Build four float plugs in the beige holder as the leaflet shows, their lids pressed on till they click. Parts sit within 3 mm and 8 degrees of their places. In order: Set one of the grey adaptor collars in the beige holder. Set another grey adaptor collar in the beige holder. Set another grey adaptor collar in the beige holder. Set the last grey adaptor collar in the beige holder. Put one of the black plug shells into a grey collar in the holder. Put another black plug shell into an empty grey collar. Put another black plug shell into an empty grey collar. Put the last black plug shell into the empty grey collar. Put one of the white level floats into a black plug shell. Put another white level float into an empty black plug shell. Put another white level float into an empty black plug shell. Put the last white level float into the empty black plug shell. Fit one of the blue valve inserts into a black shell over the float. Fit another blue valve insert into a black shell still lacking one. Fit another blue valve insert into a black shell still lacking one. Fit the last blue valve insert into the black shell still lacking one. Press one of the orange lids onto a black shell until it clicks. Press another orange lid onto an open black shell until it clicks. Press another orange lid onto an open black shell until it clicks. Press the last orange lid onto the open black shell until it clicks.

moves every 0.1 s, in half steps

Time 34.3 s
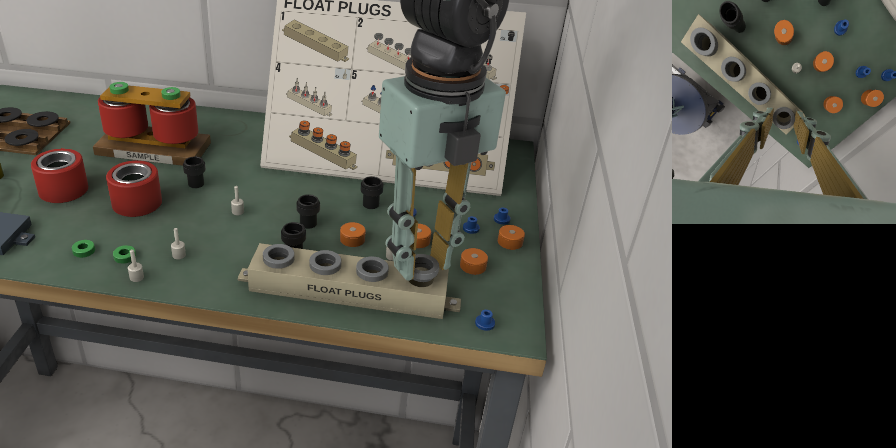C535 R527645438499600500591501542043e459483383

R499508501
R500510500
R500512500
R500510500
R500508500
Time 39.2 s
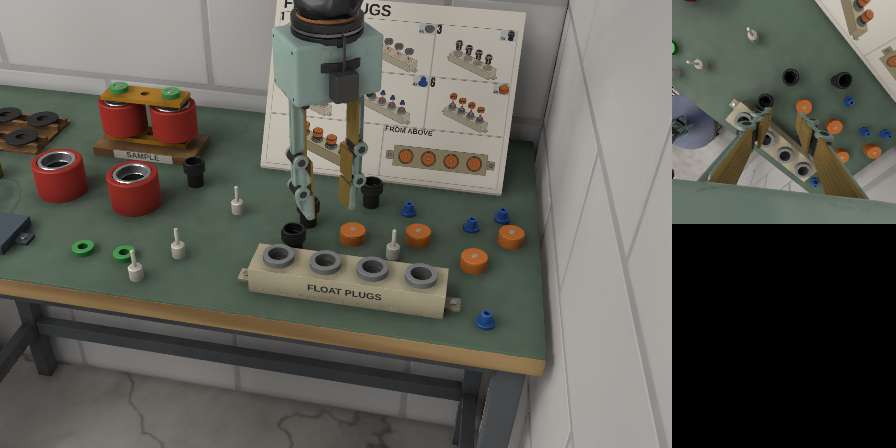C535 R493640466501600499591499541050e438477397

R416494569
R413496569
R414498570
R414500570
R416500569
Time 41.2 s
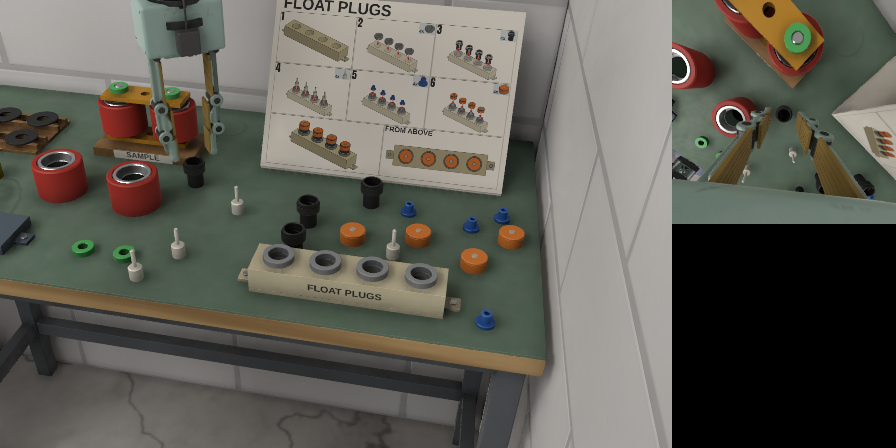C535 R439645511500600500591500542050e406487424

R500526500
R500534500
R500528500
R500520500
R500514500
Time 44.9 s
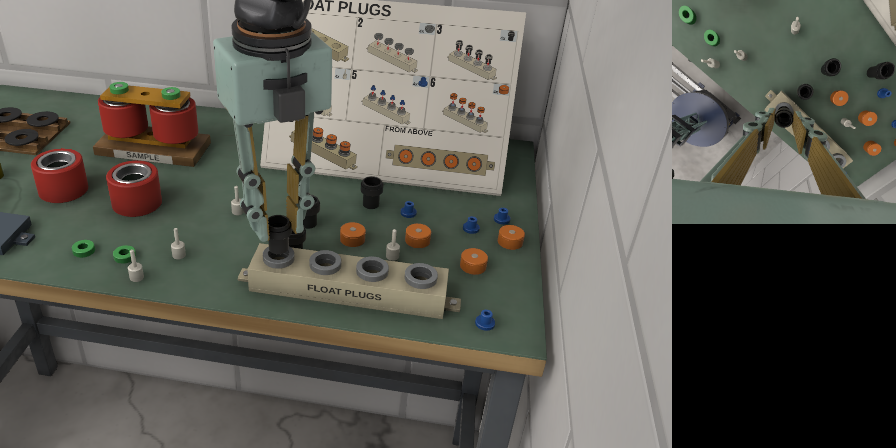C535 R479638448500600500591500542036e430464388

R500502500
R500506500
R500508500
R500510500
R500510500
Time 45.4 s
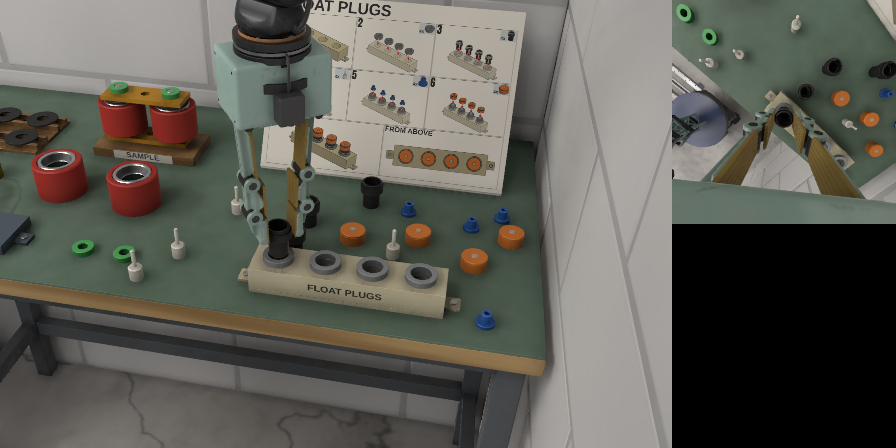C535 R479639448500600500591500541036e430465388

R500510500
R500510500
R500510500
R500510500
R500510500
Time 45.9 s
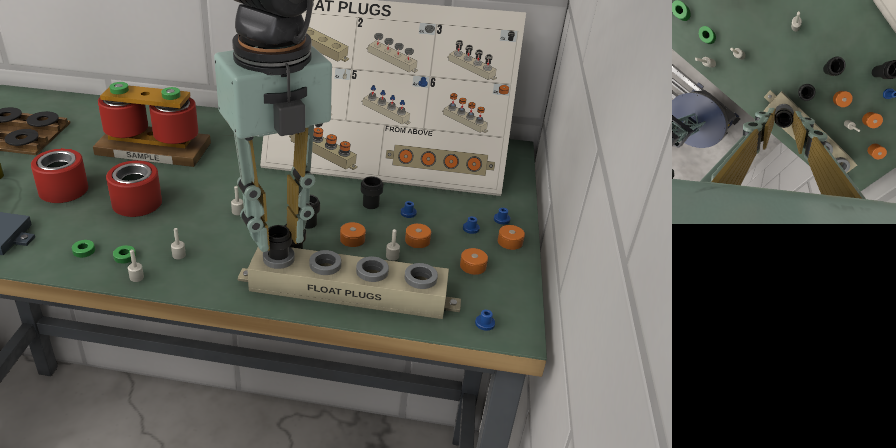C535 R479642448500600500591500541036e431466390

R500510500
R500512500
R500510500
R500510500
R500510500
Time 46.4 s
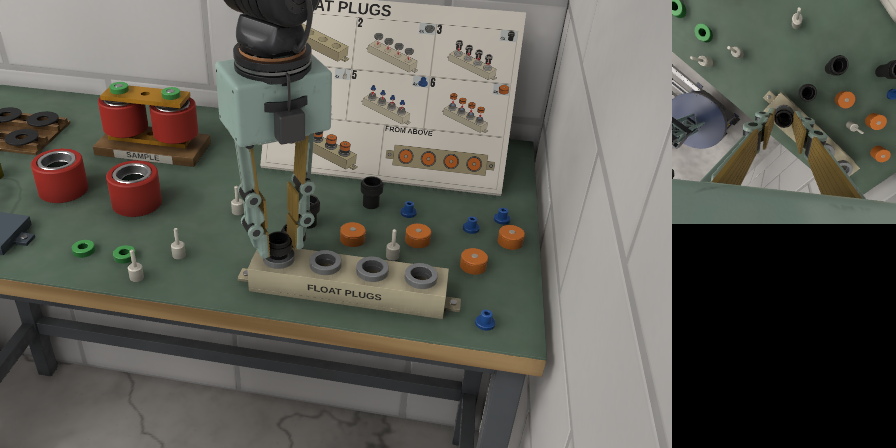C535 R479645448500600500591500541036e432468391

R500510500
R500508500
R500506500
R500504500500500500510
hold
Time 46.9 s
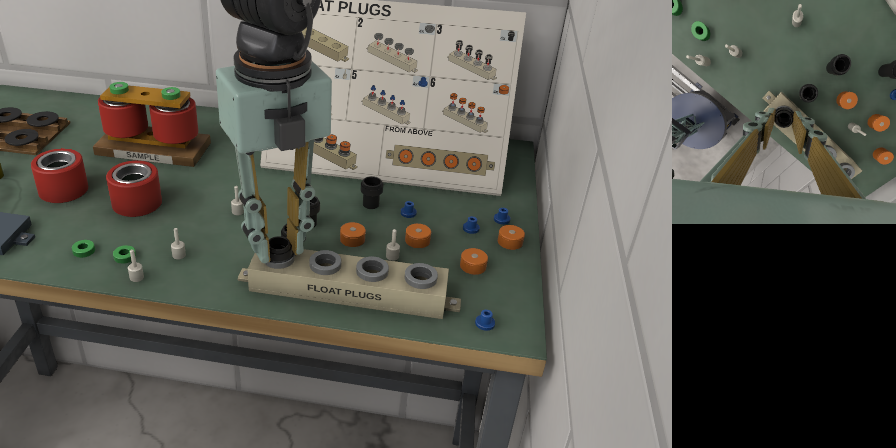C535 R479647448500600500591500541036e433469392

hold
hold
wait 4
R500484500
R500468503
R503456514501506499500
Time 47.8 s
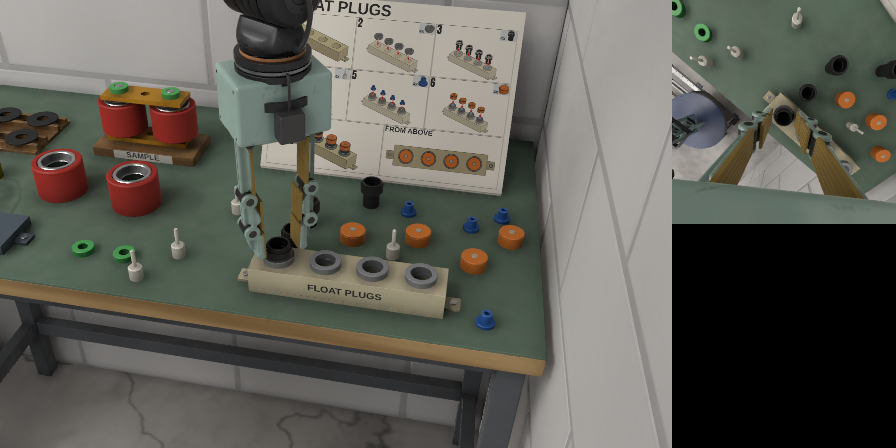C535 R479643448500600500591500541046e432467390

R506462528500510500504
R511474544499512501500
R514488552499514501500
R514506555500514500500
R513520551501512499500
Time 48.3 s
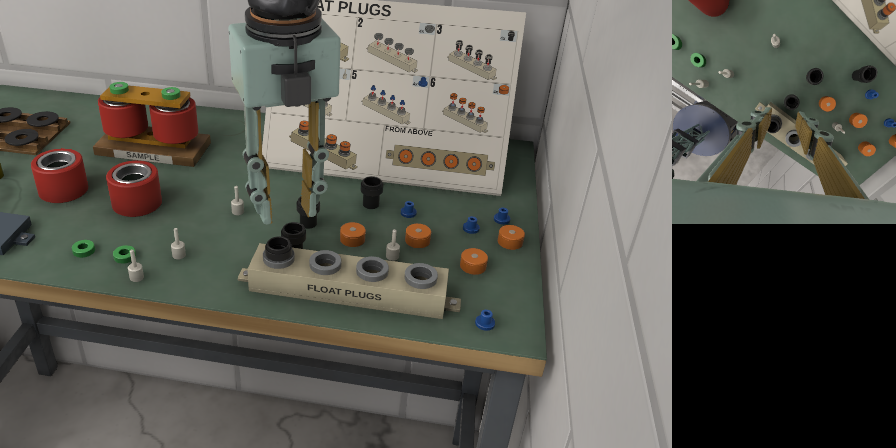C535 R482638459500600499595501531050e431470394

R507530537501510499500
R505534521501510499500
R503526508
R501516501
hold
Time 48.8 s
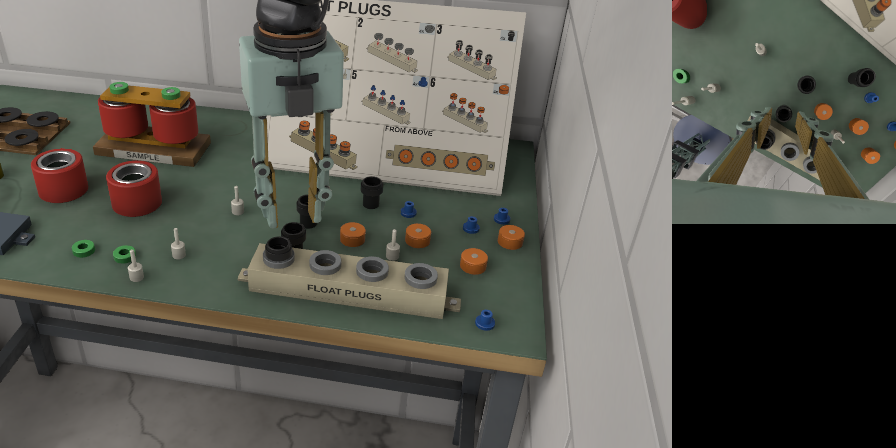C535 R483645464500600499597500525050e433476399

hold
hold
hold
R500514500
R500526500
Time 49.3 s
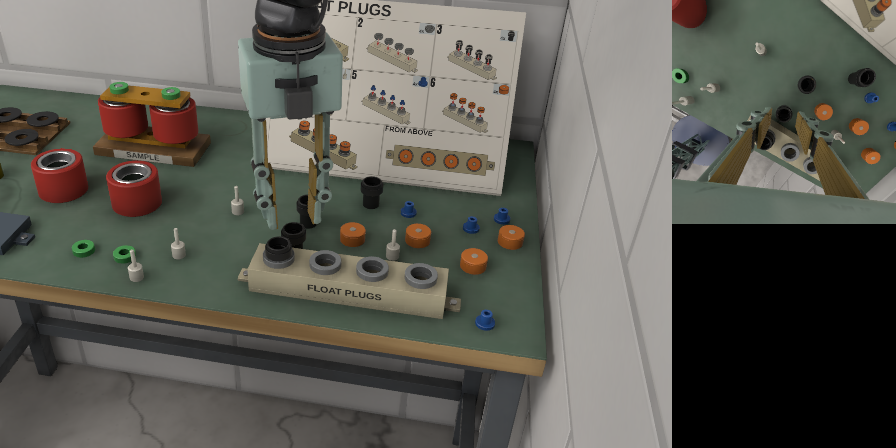C535 R483645464500600500597500525050e433476399

R501534501
R500530500
R500520500
R500512500
hold
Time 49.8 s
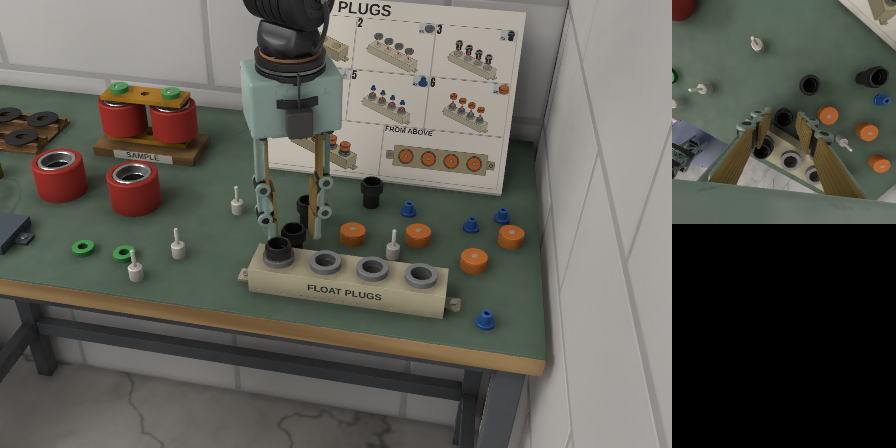C535 R483652464500600500597500525050e435480402

R500502500500500500478
hold
hold
hold
hold
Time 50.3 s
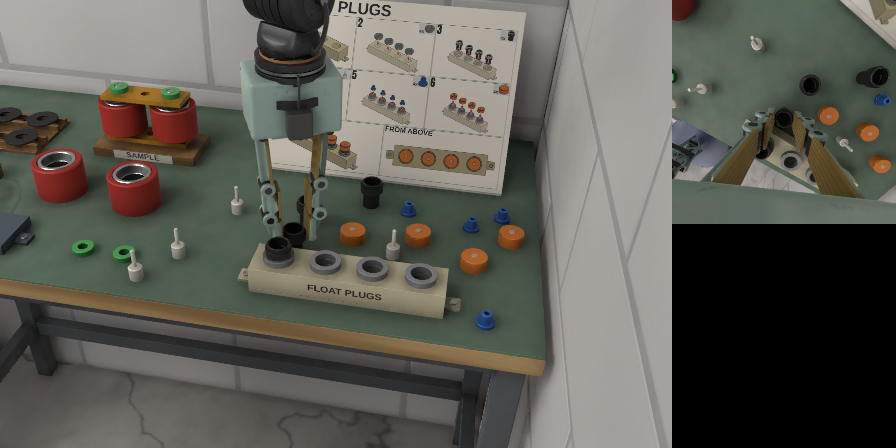C535 R483652464500600500597500525035e435480402

hold
R500496500
R500486500
R500470497
R505450489
R514438477
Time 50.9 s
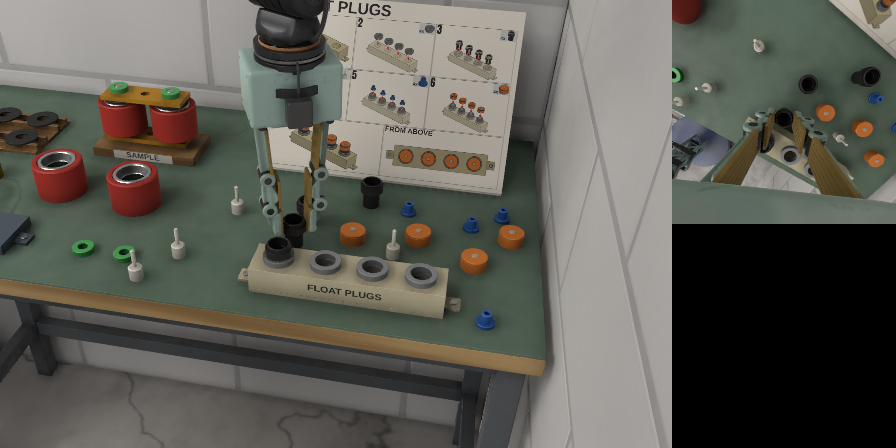C535 R483646463501600500597499525035e434476399

R524438460
R534450447
R541466437
R541482437
R533500448
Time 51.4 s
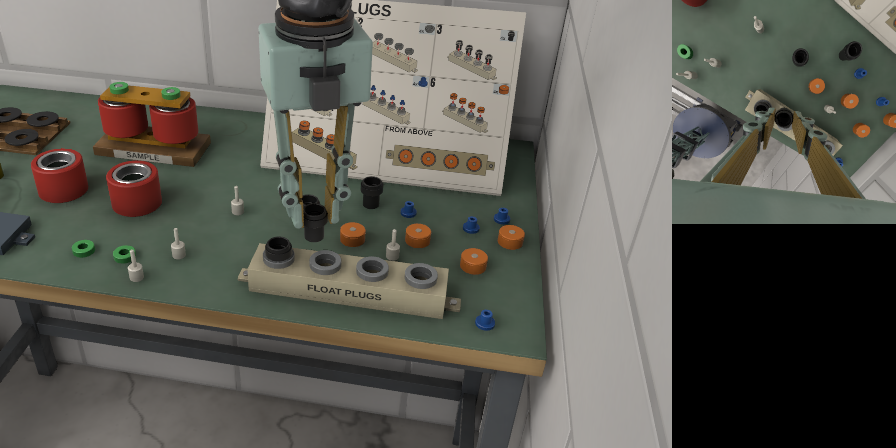C535 R492635449500600501597500525035e436467387

R522512463
R511516483
R504512496499500499500
hold
R500502500
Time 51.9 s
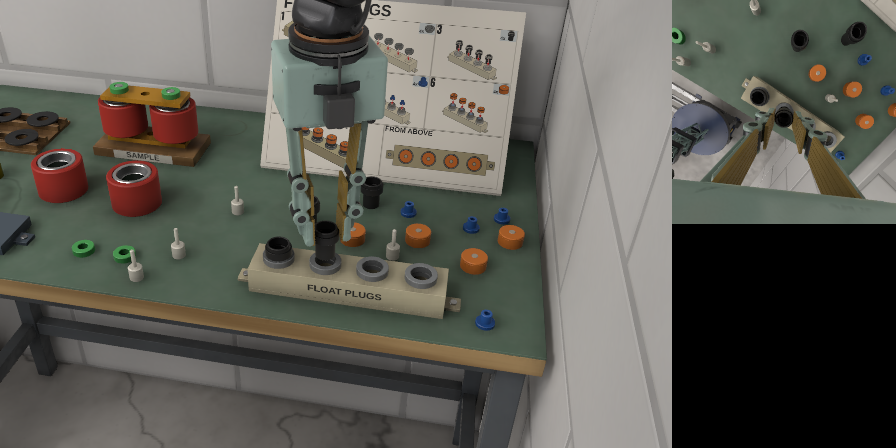C535 R495638444500600500597500525035e438468385

hold
hold
hold
R500502500
R503506500500500503500
R503510500
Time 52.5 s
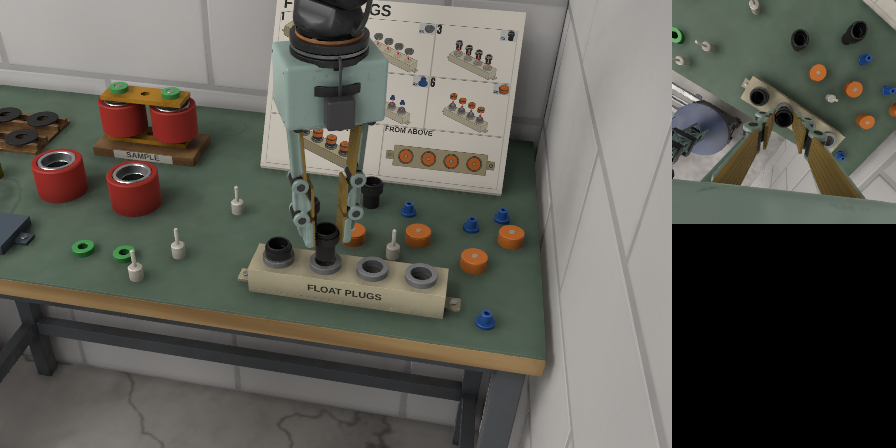C535 R495638444499600500597501525035e439468385

R501510501
R500510500
R500510500
R500512500
R500510500
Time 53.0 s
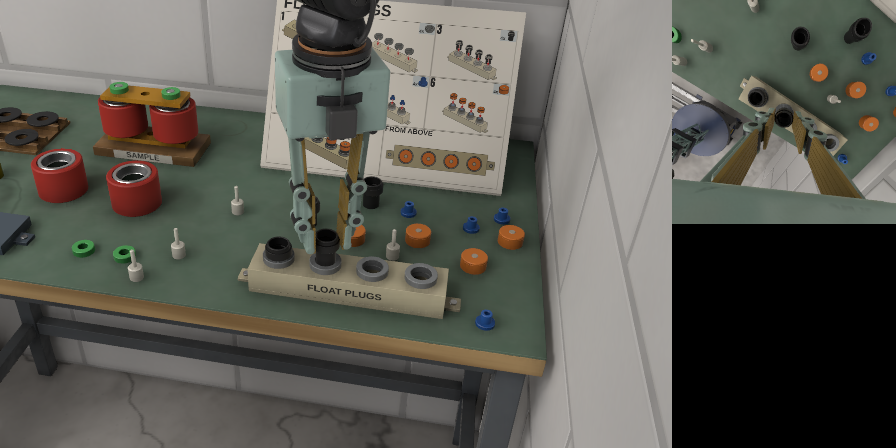C535 R495641445499600500597501525035e440470386

R500510500
R500510500
R500512500
R500512500
R500510500
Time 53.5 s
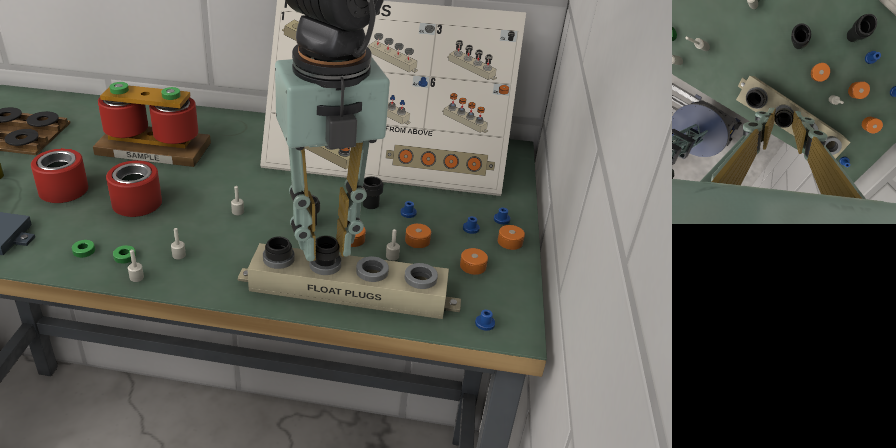C535 R495644445499600500597501525035e441472388

R500510500
R500510500
R500510500
R500506500
R500504500500500500510
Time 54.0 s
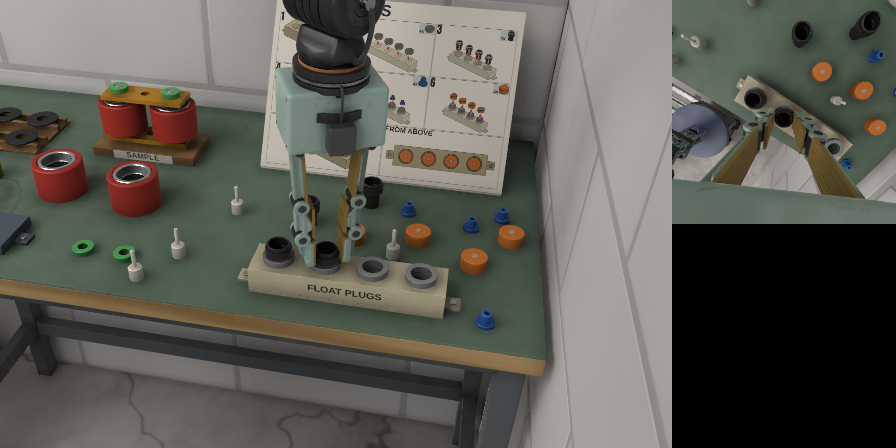C535 R495646445499600500597501525035e442473388

hold
hold
hold
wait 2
R500484500501500499500
R499470504500500497500
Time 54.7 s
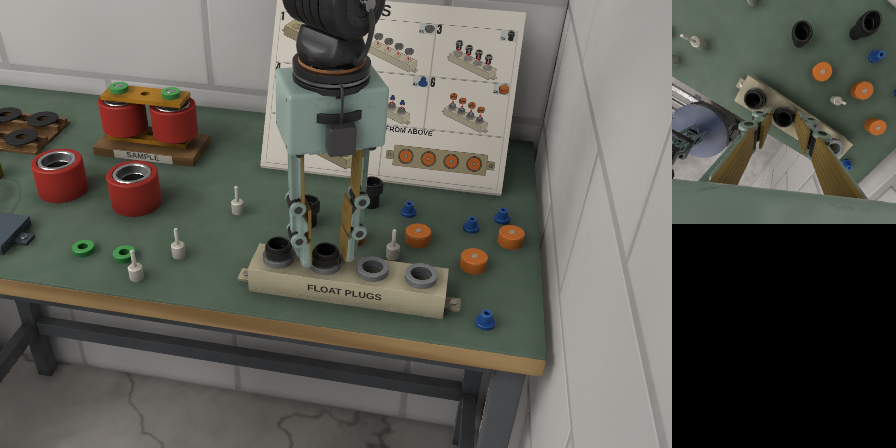C535 R495646445499600500597501525046e442473388

R494458524
R489464553499500499504
R484476578
R481488592500500500500
R481500598
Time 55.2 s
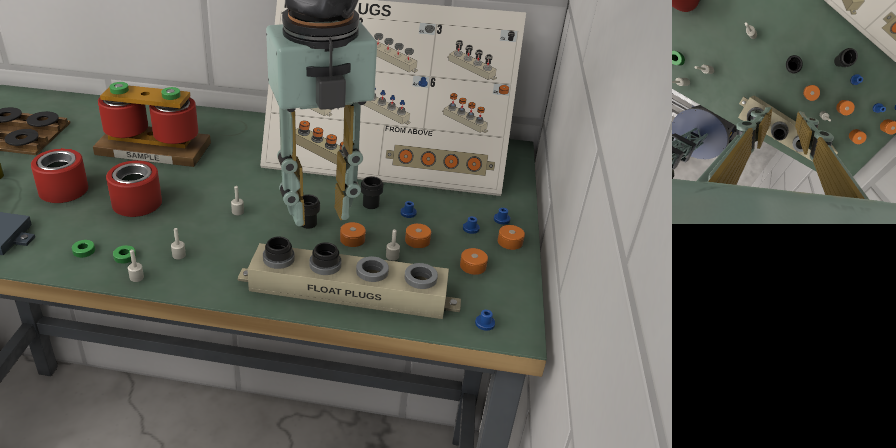C535 R492638459500600499597500525050e436473394

R480506597
R480514591
R484520581
R489526558
R493528537
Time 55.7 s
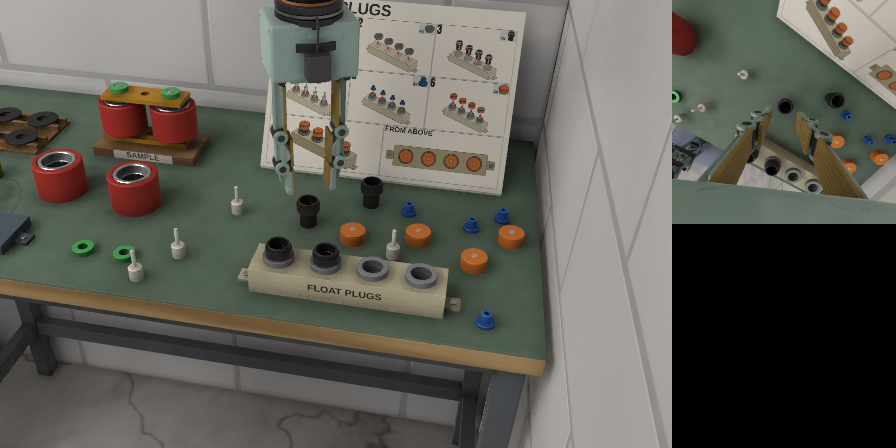C535 R489640480500600498597500525050e434484407

R498524517
R502514504
R501506499
hold
hold
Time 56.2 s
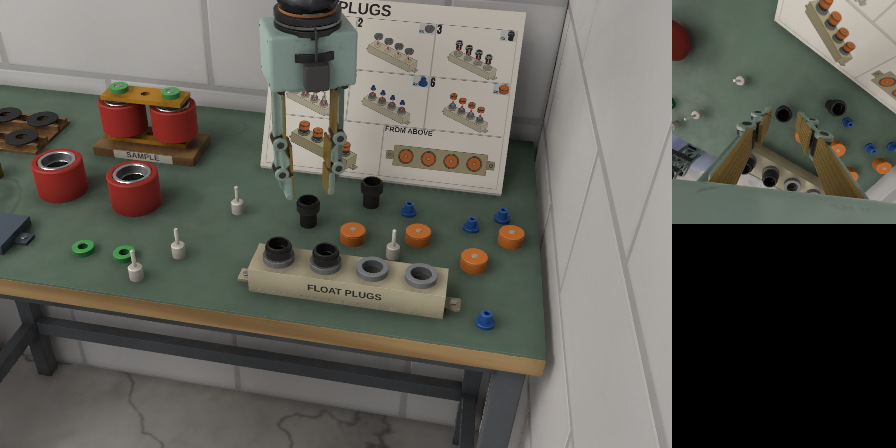C535 R488645483500600500597500525050e435486408

hold
R500514500
R500526500
R500534500
R500530500
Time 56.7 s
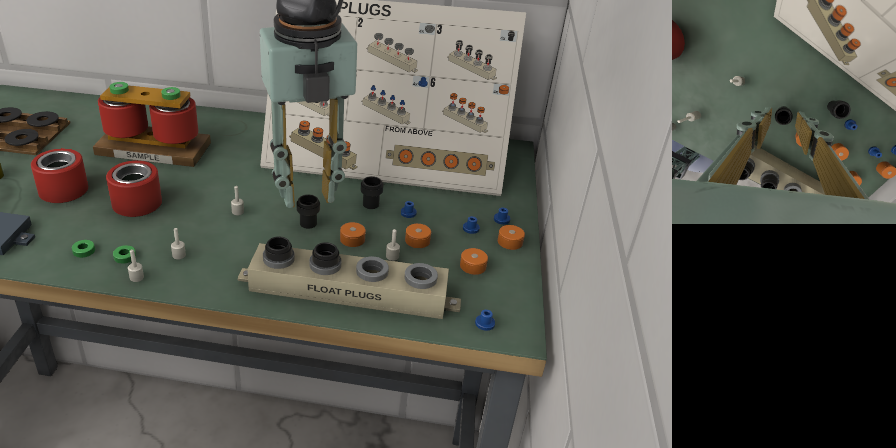C535 R488648483500600500597500525050e436488410

R500520500
R500512500
hold
hold
hold
R500500500500500500478
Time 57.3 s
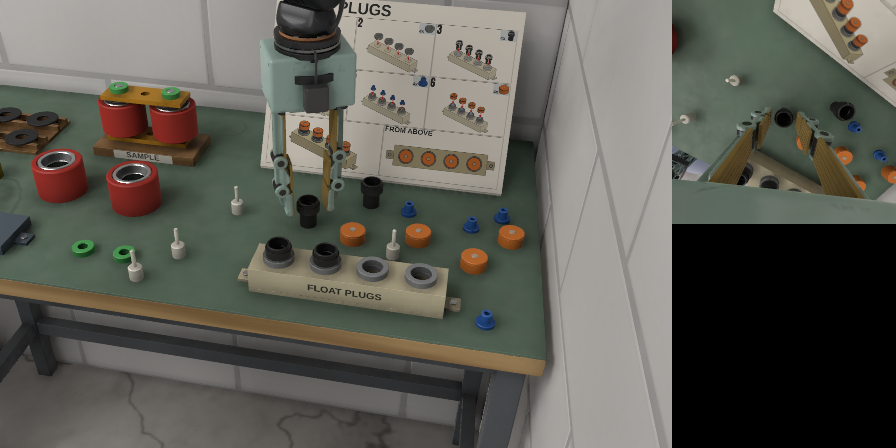C535 R488652483500600500597500525050e436490411

hold
hold
hold
hold
hold
R500498500
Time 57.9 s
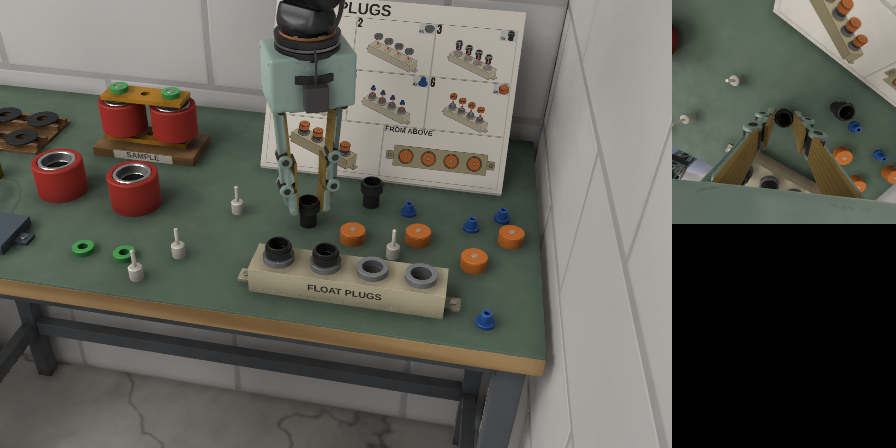C535 R488652483500600500597500525036e436490411

R501488496
R505474489
R516462471
R527456454
R535458437
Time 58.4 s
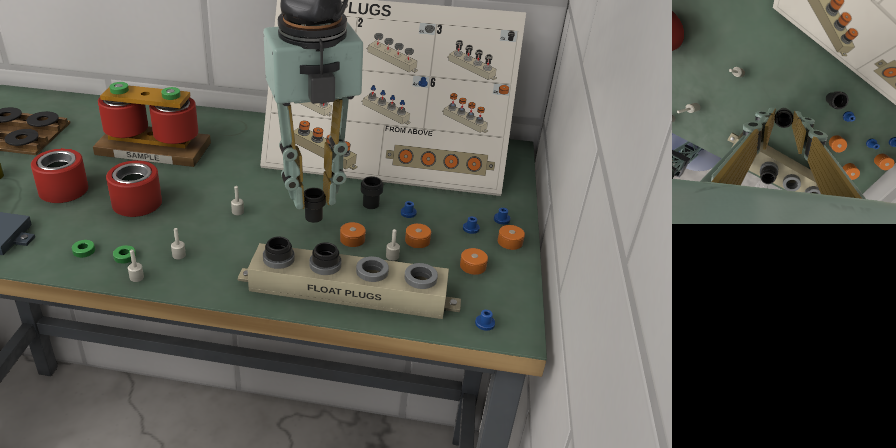C535 R490646479501600500597499525036e436484405

R541460428
R543466425
R545470424
R543474422
R545476424
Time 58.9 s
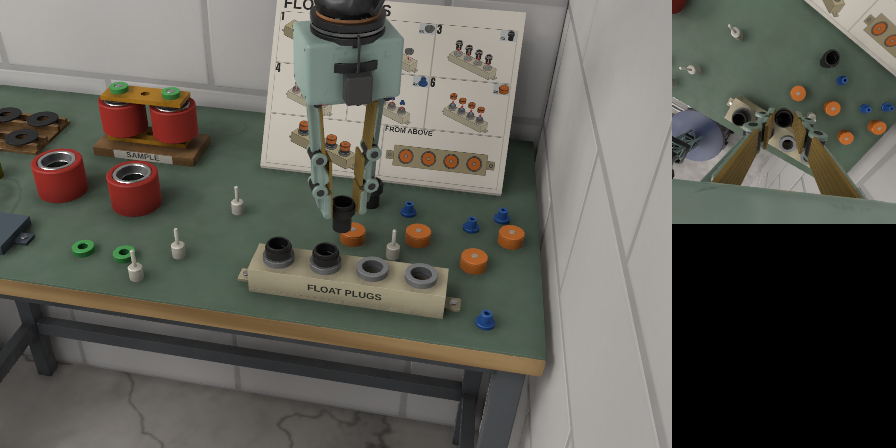C535 R501637460500600501597500525036e441475391

R545484424
R541494428
R530506445
R519516466
R510518487
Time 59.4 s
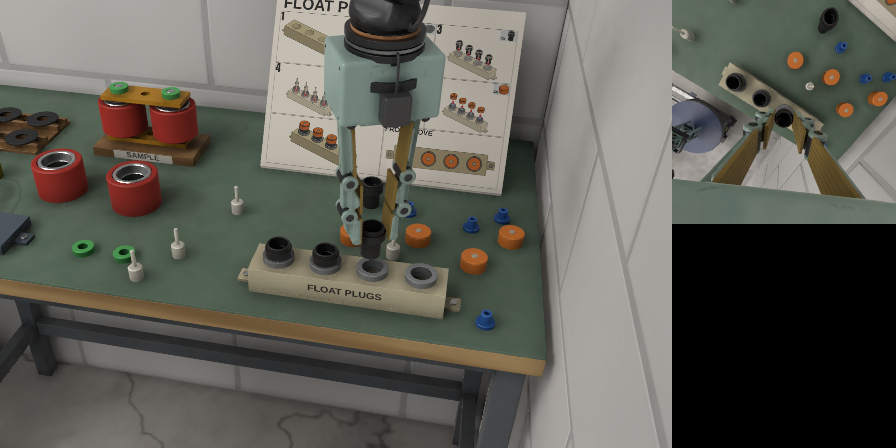C535 R510636442500600501597500525036e446472382

R504512496
R500504500
hold
hold
hold
R500502500
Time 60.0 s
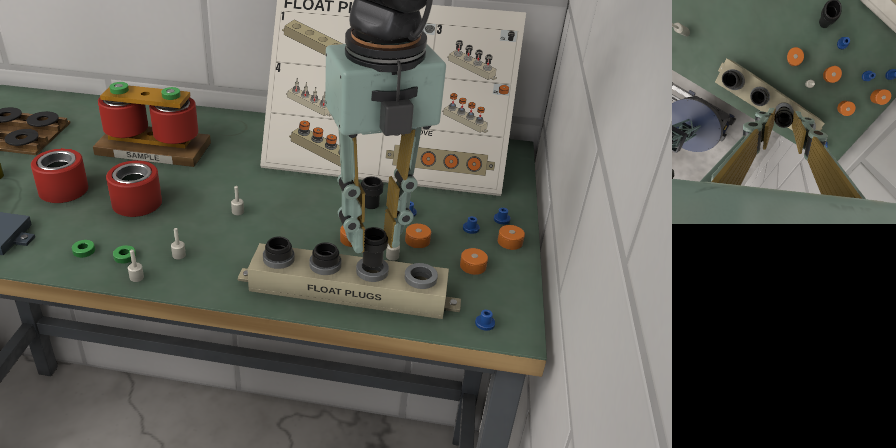C535 R511638441500600500597500525035e447473383

R500504500
R500508500
R500510500
R500510500
R500510500
